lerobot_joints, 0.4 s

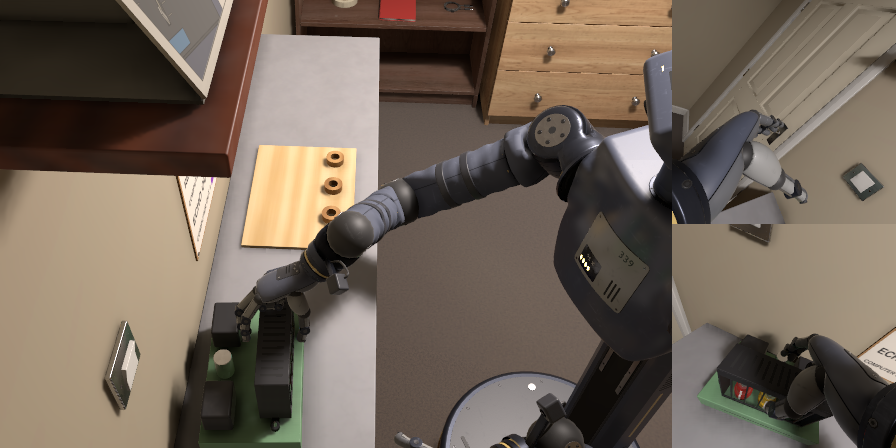R joints 49 24 -35 104 21 -93 64, 634 -142 174, 21 26 -94, 92 -37 11, 75, tips 15 2 124, 24 92 125, 6 92 125, -10 41 62, -22 40 56. L joints 21 30 -19 133 -15 -61 125, 575 202 314, 84 -54 -2, -53 -84 -13, 96, tips 15 12 123, 21 -106 124, 4 -106 125, -13 -107 122, -28 -104 102. Torso joints 690. Camera 760 470 1156, -24 -61 -75, -94 35 0
{"right_j1.pos": 49.4, "right_j2.pos": 24.3, "right_j3.pos": -34.7, "right_j4.pos": 104.3, "right_j5.pos": 20.8, "right_j6.pos": -92.5, "right_j7.pos": 64.3, "right_grip.pos": 78, "right_thumb_x.pos": 14.6, "right_thumb_y.pos": 1.7, "right_thumb_z.pos": 123.8, "right_index_x.pos": 23.8, "right_index_y.pos": 91.7, "right_index_z.pos": 125.3, "right_middle_x.pos": 6.4, "right_middle_y.pos": 91.5, "right_middle_z.pos": 125.4, "right_ring_x.pos": -10.2, "right_ring_y.pos": 41.0, "right_ring_z.pos": 62.0, "right_little_x.pos": -21.6, "right_little_y.pos": 39.7, "right_little_z.pos": 56.1, "left_j1.pos": 20.7, "left_j2.pos": 30.4, "left_j3.pos": -18.7, "left_j4.pos": 133.2, "left_j5.pos": -15.0, "left_j6.pos": -61.4, "left_j7.pos": 124.7, "left_grip.pos": 100, "left_thumb_x.pos": 15.0, "left_thumb_y.pos": 12.0, "left_thumb_z.pos": 123.1, "left_index_x.pos": 21.1, "left_index_y.pos": -105.7, "left_index_z.pos": 124.2, "left_middle_x.pos": 3.9, "left_middle_y.pos": -106.2, "left_middle_z.pos": 125.3, "left_ring_x.pos": -12.6, "left_ring_y.pos": -106.9, "left_ring_z.pos": 121.5, "left_little_x.pos": -28.2, "left_little_y.pos": -104.4, "left_little_z.pos": 102.2, "t1.pos": 689.6}

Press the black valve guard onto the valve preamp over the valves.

{"right_j1.pos": 50.0, "right_j2.pos": 24.1, "right_j3.pos": -34.6, "right_j4.pos": 104.4, "right_j5.pos": 21.1, "right_j6.pos": -93.3, "right_j7.pos": 64.1, "right_grip.pos": 75, "right_thumb_x.pos": 14.8, "right_thumb_y.pos": 2.7, "right_thumb_z.pos": 124.6, "right_index_x.pos": 23.8, "right_index_y.pos": 90.1, "right_index_z.pos": 125.3, "right_middle_x.pos": 6.6, "right_middle_y.pos": 90.0, "right_middle_z.pos": 125.5, "right_ring_x.pos": -10.2, "right_ring_y.pos": 40.9, "right_ring_z.pos": 64.4, "right_little_x.pos": -21.6, "right_little_y.pos": 39.7, "right_little_z.pos": 58.1, "left_j1.pos": 20.7, "left_j2.pos": 30.4, "left_j3.pos": -18.7, "left_j4.pos": 133.3, "left_j5.pos": -15.0, "left_j6.pos": -61.4, "left_j7.pos": 124.7, "left_grip.pos": 100, "left_thumb_x.pos": 15.0, "left_thumb_y.pos": 12.0, "left_thumb_z.pos": 123.1, "left_index_x.pos": 21.1, "left_index_y.pos": -105.6, "left_index_z.pos": 124.2, "left_middle_x.pos": 3.9, "left_middle_y.pos": -106.2, "left_middle_z.pos": 125.3, "left_ring_x.pos": -12.6, "left_ring_y.pos": -106.9, "left_ring_z.pos": 121.5, "left_little_x.pos": -28.2, "left_little_y.pos": -104.4, "left_little_z.pos": 102.2, "t1.pos": 689.6}
